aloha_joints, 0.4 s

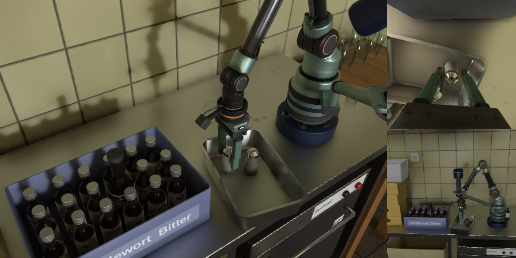R joints -48 18 132 31 -171, 209 232 52, -1 -1 -100, 63 -77 0, 50. Camera 170 902 705, 14 -75 -64, -98 -19 0
[-0.838, 0.308, 2.304, 0.538, -2.987, 0.62]

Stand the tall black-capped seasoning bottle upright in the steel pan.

[-0.831, 0.140, 2.248, 0.720, -2.986, 0.62]
